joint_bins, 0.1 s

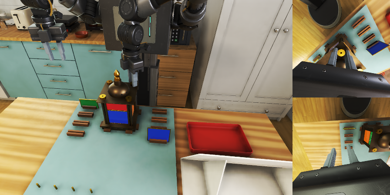R joints 137 32 -118 116 -72 35 -25, 456 -236 307, -1 0 -100, -26 96 0, 34. L joints 123 6 -112 121 -57 19 -24, 401 51 192, 0 0 -100, 75 66 0, 24. Torso joints 780. Base. Camera 1005 224 610, -77 -14 -63, -19 98 1

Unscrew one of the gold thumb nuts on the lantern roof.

127 128 129 127 127 128 166 79 126 129 131 127 125 128 169 34 128 128 128 128
